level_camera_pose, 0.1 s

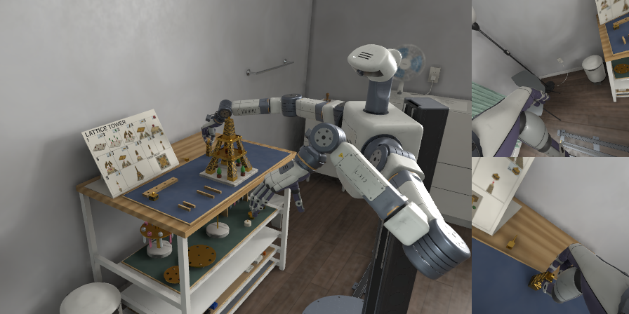R -133 722 1861, 0 100 -1, -76 1 65, 4, tips 15 33 124, 16 60 125, 6 44 71, -10 40 62, -21 39 56. L 112 507 850, 0 100 0, 100 0 2, 96, tips 15 12 123, 21 -106 124, 4 -106 125, -13 -107 122, -28 -104 102. Base. Camera 806, 0 40 92, 100 -1 0
R467680715500600499424501565004t500500500i500500500m500500500r500500500l500500500 L528627463500600500600500502096t500500500i500500500m500500500r500500500l500500500 B500500500

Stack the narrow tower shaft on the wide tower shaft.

R467675715500600499424501565000t501515496i502486495m500500497r500500497l501501498
